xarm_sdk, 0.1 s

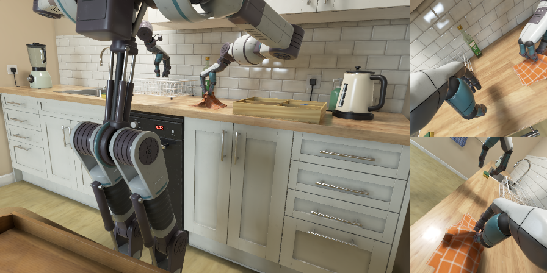R 703 95 989, 0 0 -100, 2 100 0, 0, tips 21 45 154, 30 65 155, 6 62 155. L 620 353 1084, 0 1 -100, -100 0 0, 45, tips 21 -25 153, 30 -91 155, 6 -90 154. Base. Camera -654 -606 1128, 86 45 -25, 47 -88 3
right.set_servo_cartesian([703.1, 94.6, 989.5, 179.8, -0.2, 179.1])
right.set_gripper_position(0)
right.move_thumb(21.1, 45.1, 153.7)
right.move_index(30.5, 65.4, 154.6)
right.move_middle(6.3, 62.0, 155.3)
left.set_servo_cartesian([620.0, 353.1, 1083.6, -180.0, 0.4, -89.9])
left.set_gripper_position(325)
left.move_thumb(21.2, -24.6, 153.2)
left.move_index(29.8, -90.6, 154.8)
left.move_middle(5.5, -90.4, 154.2)
base.move(0.0, 0.0, 0.0)

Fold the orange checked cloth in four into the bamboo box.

right.set_servo_cartesian([703.1, 94.6, 987.2, 179.8, -0.3, 179.1])
right.move_thumb(24.6, 75.5, 141.9)
right.move_index(28.9, 47.6, 146.8)
right.move_middle(6.8, 50.6, 149.5)
left.set_servo_cartesian([619.8, 353.3, 1083.2, -180.0, 0.4, -89.9])
left.set_gripper_position(324)
left.move_thumb(21.2, -24.8, 153.2)
left.move_index(29.8, -90.7, 154.8)
left.move_middle(5.6, -90.5, 154.2)
base.move(0.2, 0.0, 0.0)
